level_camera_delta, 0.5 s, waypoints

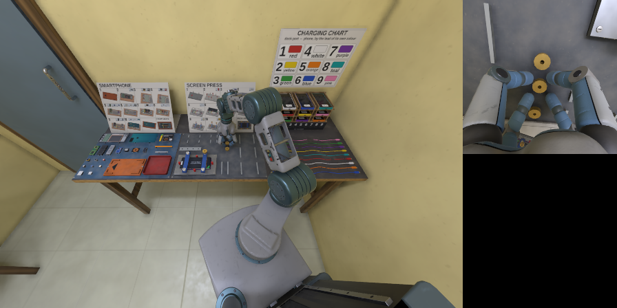R -26 692 636, 0 100 -1, -79 0 61, 36, tips 0 -28 157, 28 0 158, 0 28 157, -28 0 158. Base. Head -27 52. Camera 717, 0 79 62, 100 0 0

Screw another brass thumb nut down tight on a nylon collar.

R500505500500500500492t500504501i494500500m500495500r506500500 B500500500
